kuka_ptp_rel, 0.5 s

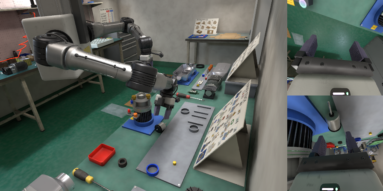R joints 74 16 -110 81 87 -90 18, 466 -106 88, -29 -35 -89, 77 -64 0, 56. L joints 90 58 -108 127 79 -76 48, 400 250 232, 0 0 -100, -38 -92 0, 94. Torso joints 450. Base. Camera 430 -943 637, -5 89 -45, 100 2 -8

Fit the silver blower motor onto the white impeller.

R: PTP_REL {A1 -1.05, A2 -0.47, A3 -0.19, A4 -1.30, A5 -0.68, A6 0.64, A7 -0.47}
